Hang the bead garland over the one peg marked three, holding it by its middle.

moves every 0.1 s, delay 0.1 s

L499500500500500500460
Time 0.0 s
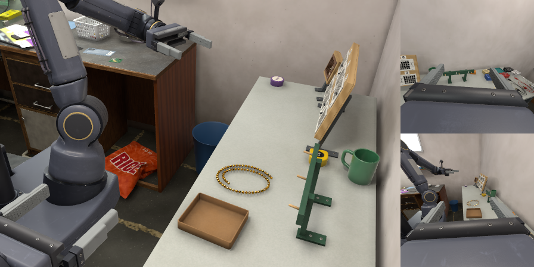C533 R459592352544507589590496456110e373551335 L500591491575507434434497425110e408547482

R499500500 L500505497500500500460
L502514493500499500460
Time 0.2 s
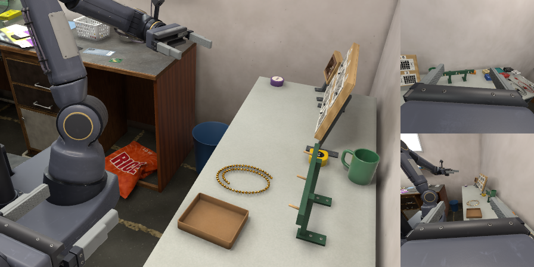C533 R459592352544507589590496456110e374551335 L500591491575507434434497425110e408547482

L505525488500498500500
L507534484500497501460
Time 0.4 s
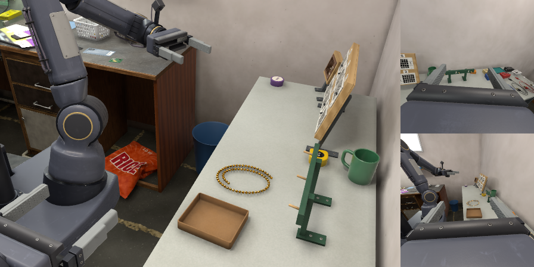C533 R459592352545507589590496456110e373551335 L501596488576507435435497424086e409547483

L508542480501496503460
L508546479503494505460
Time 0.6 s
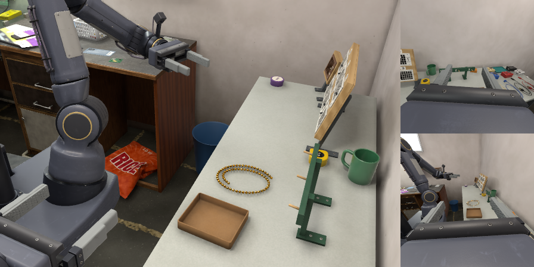C533 R459592352545507589590496456110e373551335 L502603485577508436436496423064e411547484

L509550477505494508473
L509551478506494510500
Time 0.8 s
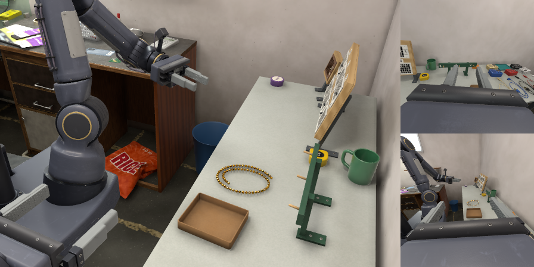C533 R459592352545507589590496456110e373551335 L504613480579513440440496420036e416546485

L509551479508493512500
L508550479509493513500
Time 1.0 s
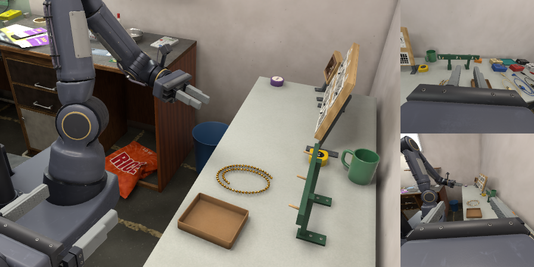C533 R459592352545507589590496456110e373551335 L507627474581525446446496416030e425545486

L507549479510494514500
L506548480510494515500
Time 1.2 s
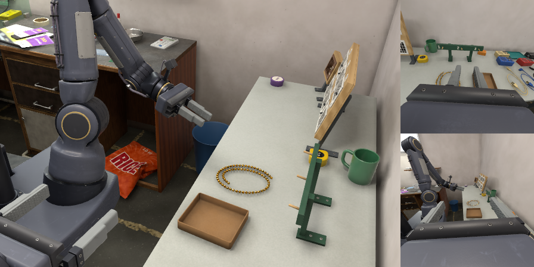C533 R459592352545507589590496456110e373551335 L508638469580536452450497414030e431545486

L506546482510494516500
L505545482509495516500
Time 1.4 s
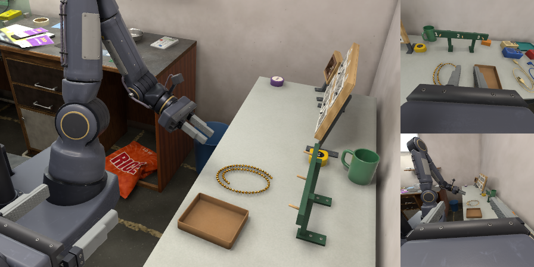C533 R459592352545507589590496456110e373551335 L510648465577549459454498411030e438546486

L504544482508496515500
L504543482508496514500
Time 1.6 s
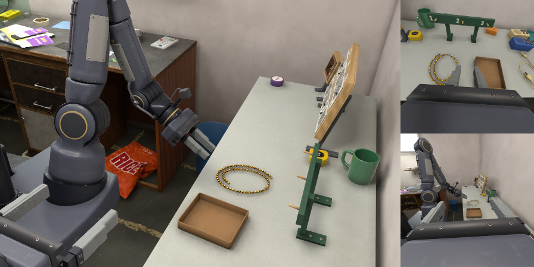C533 R459592352545507589590496456110e373551335 L511656462573557463456498410030e443546485

L504536485506497510500
L503528489504497505500
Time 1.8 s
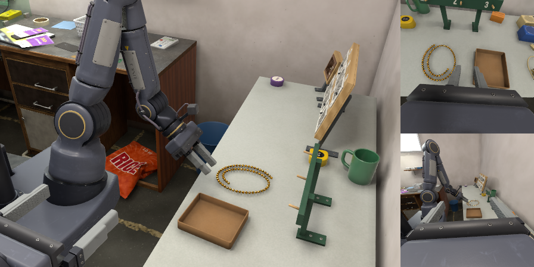C533 R459592352545507589590496456110e373551335 L511665458568566468458499409030e455548482

R499499501 L502517494502498502500
hold
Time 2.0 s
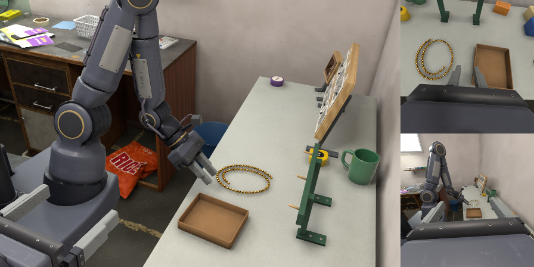C533 R459592352545507589590496456110e373551335 L512671456566569471460500408030e467552477

L500500500
hold
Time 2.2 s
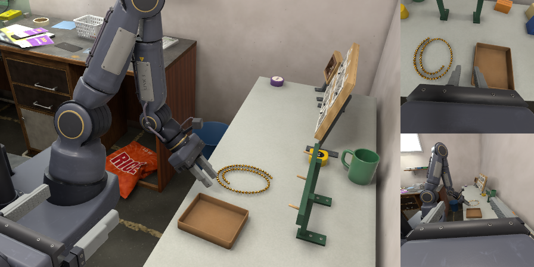C533 R459592352545507589590496456110e373551335 L512671456566569471460500408030e468552476

hold
L504500502
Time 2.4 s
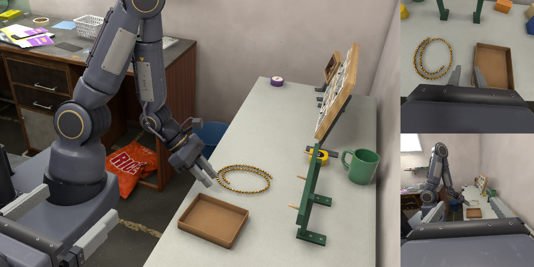C533 R459592352545507589590496456110e373551335 L512671456566569471460500408030e468553476

L512503504
L520506506
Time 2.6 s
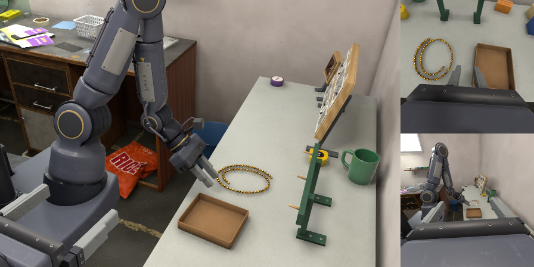C533 R459592352545507589590496456110e373551335 L514671456566569471460500408030e468553476

L527509508
L530510509
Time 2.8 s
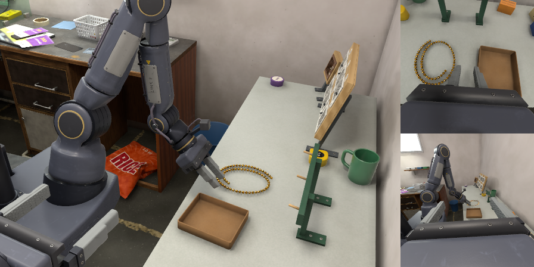C533 R459592352545507589590496456110e373551335 L521674458566569471460500408030e473555475

L530511509
L526511508
